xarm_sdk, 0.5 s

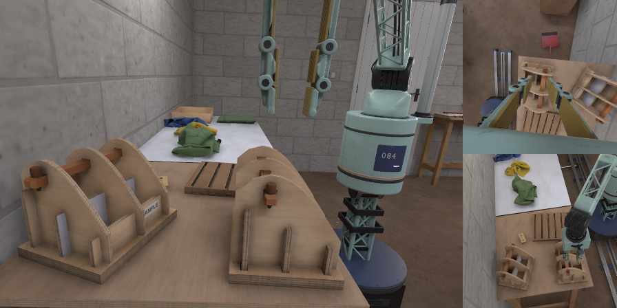R 829 -628 307, 0 0 -100, -6 -100 0, 45. Camera 1235 -729 338, -96 4 -28, 3 100 4
arm.set_servo_cartesian([828.7, -627.8, 306.7, 180.0, -0.1, -3.6])
arm.set_gripper_position(216)

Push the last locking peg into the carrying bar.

finish()
